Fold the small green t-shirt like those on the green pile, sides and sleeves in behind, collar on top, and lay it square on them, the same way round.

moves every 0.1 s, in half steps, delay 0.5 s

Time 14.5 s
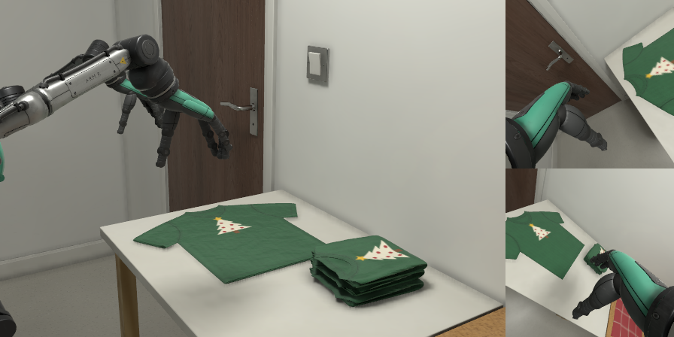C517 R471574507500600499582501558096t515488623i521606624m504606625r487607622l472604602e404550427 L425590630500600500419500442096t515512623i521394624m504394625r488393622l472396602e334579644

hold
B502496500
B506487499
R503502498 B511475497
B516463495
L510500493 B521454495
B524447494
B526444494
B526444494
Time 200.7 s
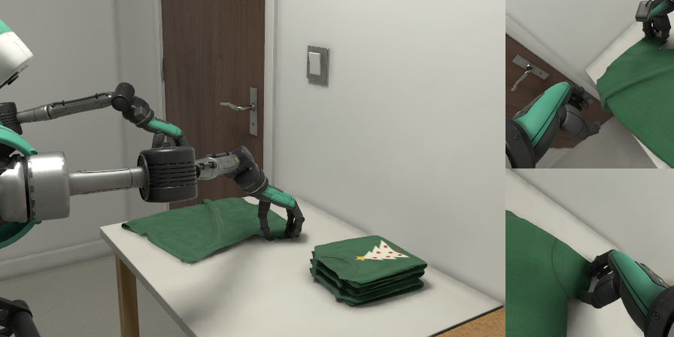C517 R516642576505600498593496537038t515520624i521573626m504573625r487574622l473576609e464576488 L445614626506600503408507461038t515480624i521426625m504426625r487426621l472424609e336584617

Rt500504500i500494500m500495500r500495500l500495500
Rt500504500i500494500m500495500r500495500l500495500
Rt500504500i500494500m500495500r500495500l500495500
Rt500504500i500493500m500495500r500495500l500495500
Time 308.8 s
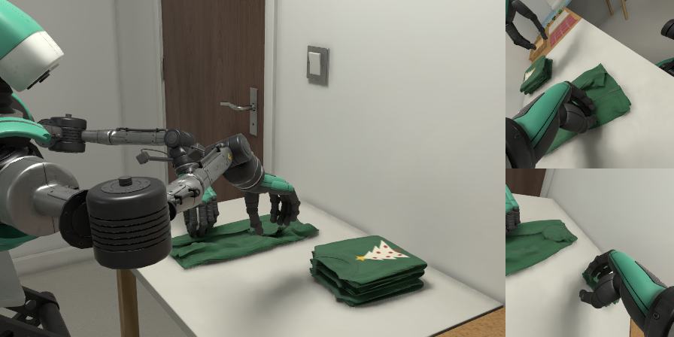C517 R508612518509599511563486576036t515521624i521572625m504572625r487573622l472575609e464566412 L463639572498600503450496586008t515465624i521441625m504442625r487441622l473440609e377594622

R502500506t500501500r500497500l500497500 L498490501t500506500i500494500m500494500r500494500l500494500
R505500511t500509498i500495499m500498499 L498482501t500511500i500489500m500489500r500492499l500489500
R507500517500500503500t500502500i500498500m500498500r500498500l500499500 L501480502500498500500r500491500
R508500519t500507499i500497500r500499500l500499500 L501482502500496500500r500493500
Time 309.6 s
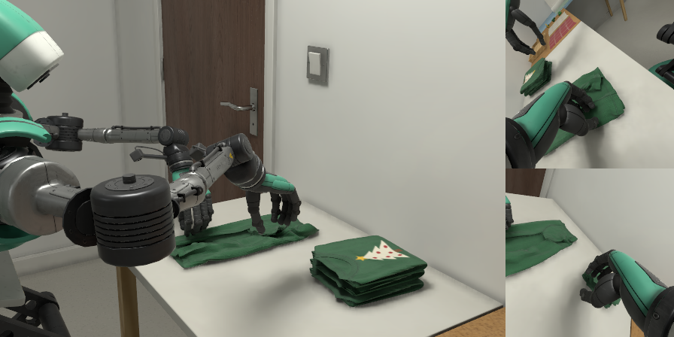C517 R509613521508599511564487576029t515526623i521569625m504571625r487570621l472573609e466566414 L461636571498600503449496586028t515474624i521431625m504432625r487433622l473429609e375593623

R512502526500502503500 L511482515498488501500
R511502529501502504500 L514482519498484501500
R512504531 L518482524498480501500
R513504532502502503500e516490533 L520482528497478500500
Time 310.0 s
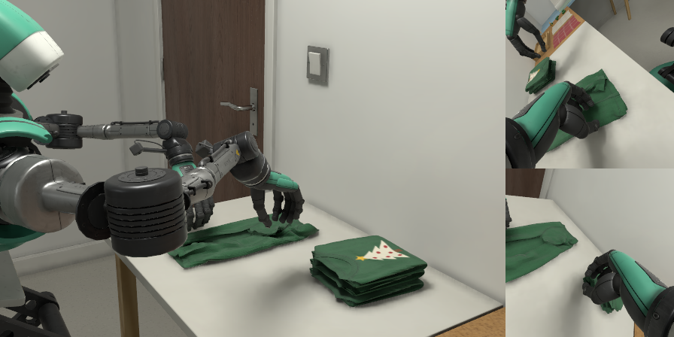C517 R510613524506599511564488576023t515530624i521567625m504569625r487570621l472572609e469565419 L461632572498600503445496584030t515476624i521431625m504431625r487430622l473429609e375592624

R513504532502502503500 L522482531497476500500
R513504535502502503500 L526484533496474501500
R513504535501502504500 L529486533496474501500e504486502
R513504535501504504500 L529486530496474501500
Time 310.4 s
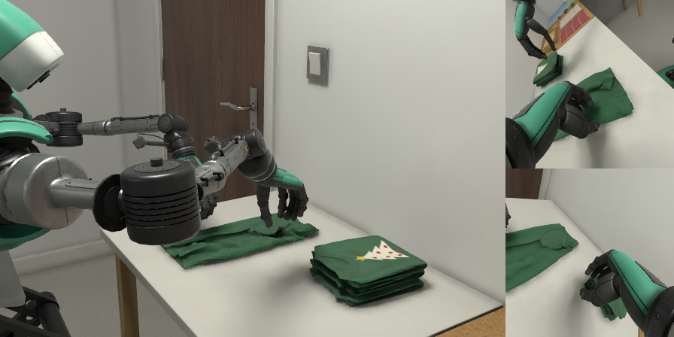C517 R513614531504599511565489576030t515525625i521569626m504569625r487570621l472572609e472564425 L464628576497600502436497577030t515476624i521431625m504431625r487430622l473429609e375590624

R513504535 L529486530497472500500
R512506533502502503500 L531490529497472500500
R512506531501502504500 L532492527497474500500
R512506531501502504500 L531496522498476501500
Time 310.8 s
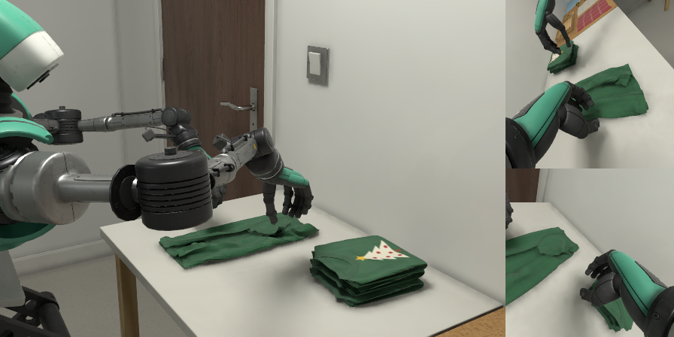C517 R516615539500599512566491574030t515525625i521569626m504569625r487570621l472572609e476562433 L470625584497600498421499562030t515476624i521431625m504431625r487430622l473429609e375588624

R512506531 L530498520498478501500
R511506529501502502500 L531500519498480501500
R511504529501502504500 L534500520497478500500
R511504529 L536500519497476500500
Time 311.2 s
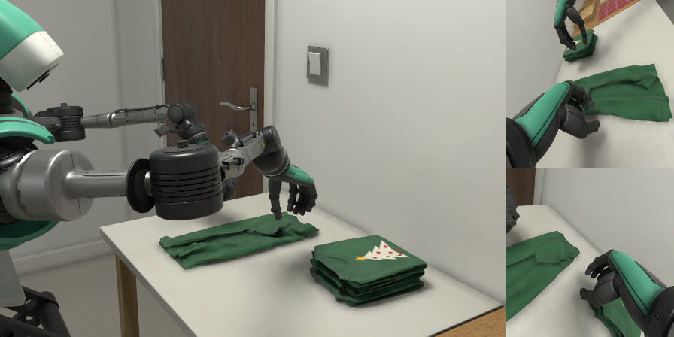C517 R519616545498599512568492573030t515525625i521569626m504569625r487570621l472572609e479562440 L476623589497600495412500547030t515476624i521431625m504431625r487430622l473429609e377587624

R512508531500500503500 L538500519497476500500
R511508532501500504500 L538502519497478500500
R509508530501500504500e503500535 L538502519498478501500
R511508529501502504500 L537502517498478501500
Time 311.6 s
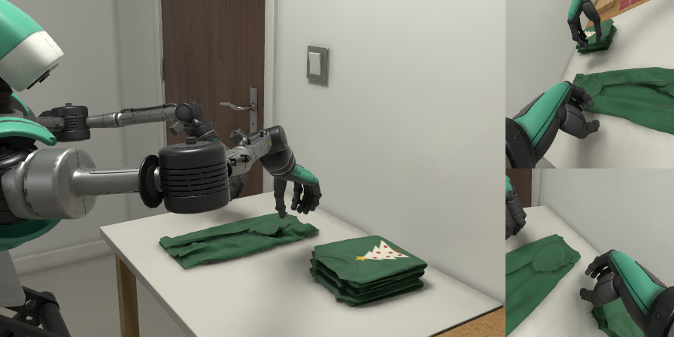C517 R521618552495599513569494572030t515525625i521569626m504569625r487570621l472572609e480563447 L483623593497600492405500532030t515476624i521431625m504431625r487430622l473429609e381587623

R511506529 L537502517497478500500
R510508527500500503500 L537504517497478500500
R509508526500500503500 L536502516497480500500
R510508525500500503500 L535502514499480498500e523490488
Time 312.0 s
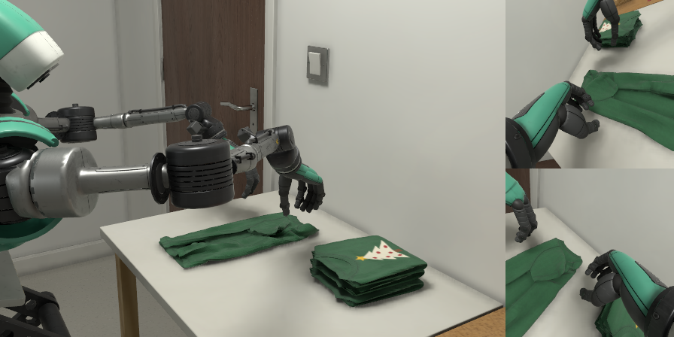C517 R524620559492599513569497572030t515525625i521569626m504569625r487570621l472572609e481564455 L493623598498599489401499513030t515476624i521431625m504431625r487430622l473429609e387587620

R509508523 L532502514499482498500
R506508523501500502500 L528504512497484500500
R507508520 L526504508497486500500
R507508517 L521504509499488498500
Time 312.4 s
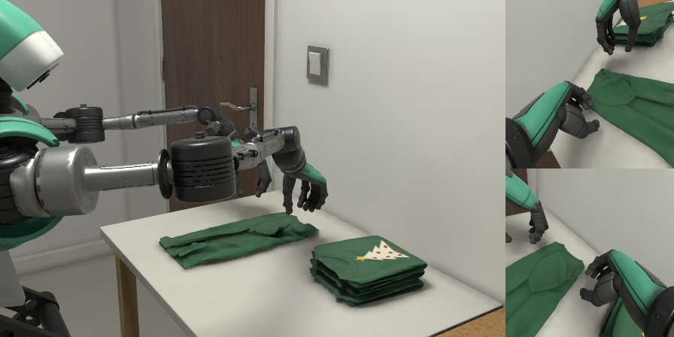C517 R526621565489599512570498572030t515525625i521569626m504569625r487570621l472572609e482565463 L500624601499599487400499499030t515476624i521431625m504431625r487430622l473429609e393586617

R506508515 L519504506499490498500
R507508513 L516506505499490498500
R505510511 L515508504499490498500
R505510511 L515510504500492500500
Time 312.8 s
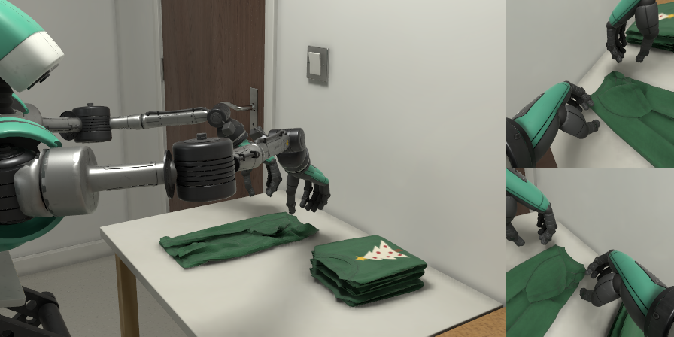C517 R528623569488598513570499572030t515525625i521569626m504569625r487570621l472572609e481568469 L506625604501599485401499487030t515476624i521431625m504431625r487430622l473429609e398585614

R504510509 L513510501500494500500
R505510506 L510508500499496498500
L506506501
R501500502
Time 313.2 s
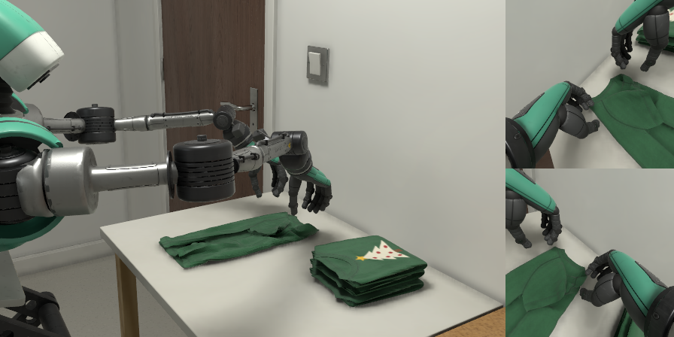C517 R529626572488598513570499572030t515525625i521569626m504569625r487570621l472572609e481569473 L510626605504599484402500480030t515476624i521431625m504431625r487430622l473429609e400585611

hold
hold
hold
hold
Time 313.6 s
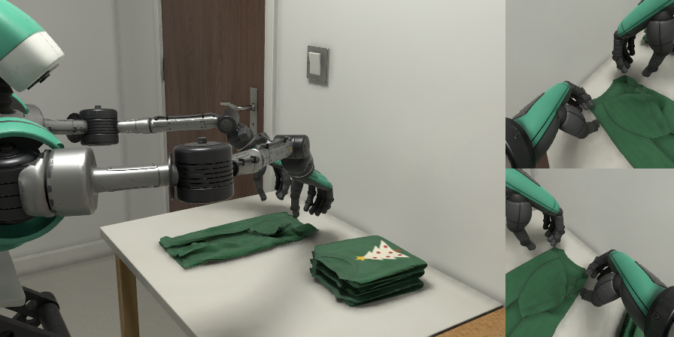C517 R530628574488598513570499572030t515525625i521569626m504569625r487570621l472572609e480571475 L513628606504599484403500476030t515476624i521431625m504431625r487430622l473429609e402586610

L499498498
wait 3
R501508504498500501500 L503506498
R500516507498498504500 L506516498498502501500
R500522510498496504500 L509520499
R503520508498496504500 L509518499499502498500
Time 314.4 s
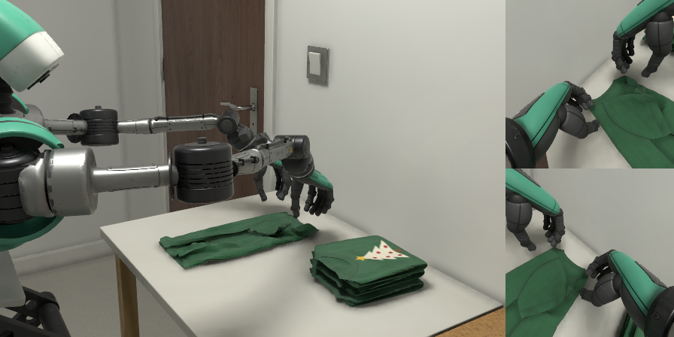C517 R530628574488598513570499572030t515525625i521569626m504569625r487570621l472572609e480571475 L513628605504599484403501477030t515476624i521431625m504431625r487430622l473429609e402586610

R501516509 L508516497499502498500
R502516506500498503500 L506516498500502500500
R501516504 L506514498500502500500
R502516503498498501500 L504514499
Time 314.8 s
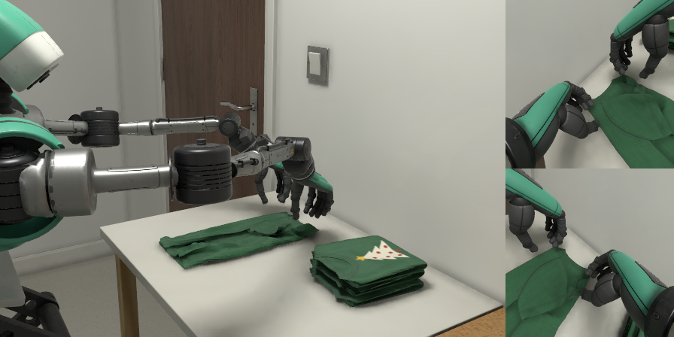C517 R530631575486598511569502573030t515525625i521569626m504569625r487570621l472572609e480573478 L514631605504598483403500477030t515476624i521431625m504431625r487430622l473429609e404587608

R501514504498498501500 L503514498
R500512503 L502512499
R500512500 L500512500500502500500
R500512500 L500510500
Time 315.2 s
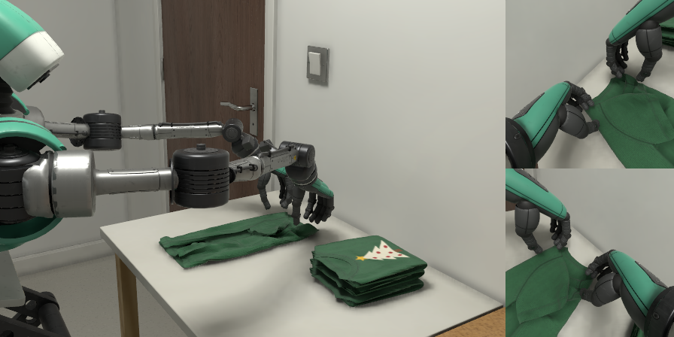C517 R531635577483598510567504574030t515525625i521569626m504569625r487570621l472572609e479576482 L515635605504598482402500479030t515476624i521431625m504431625r487430622l473429609e405588606

R500512500 L500510500
R500510500 L500510500
R500510500 L499510498
R500508500e498496504 L499510498
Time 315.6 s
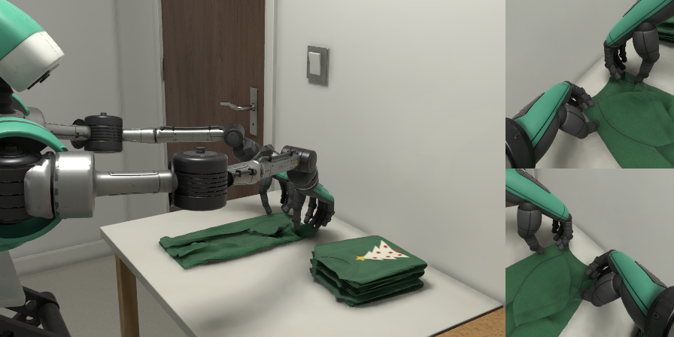C517 R531638577483598509566504575030t515525625i521569626m504569625r487570621l472572609e478578484 L516638605504598482402500480030t515476624i521431625m504431625r487430622l473429609e406589605

R500506500 L499508498
R500504500 L500506500
L498506501
R500502500 Lm499499501
